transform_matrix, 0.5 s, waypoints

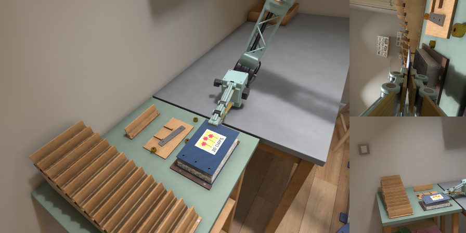R 804 5 61, 8 99 -7, -1 -6 -100, 3. Base. Camera 664 544 574, 36 -66 -66, -90 -42 -7
matrix: 0.997 -0.013 0.081 0.804 -0.081 -0.065 0.995 0.005 -0.007 -0.998 -0.065 0.061; gripper: 0.003
base: 0.000 0.000 0.000

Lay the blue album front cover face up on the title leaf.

matrix: 0.996 -0.034 0.082 0.804 -0.086 -0.139 0.987 0.007 -0.023 -0.990 -0.141 0.060; gripper: 0.000
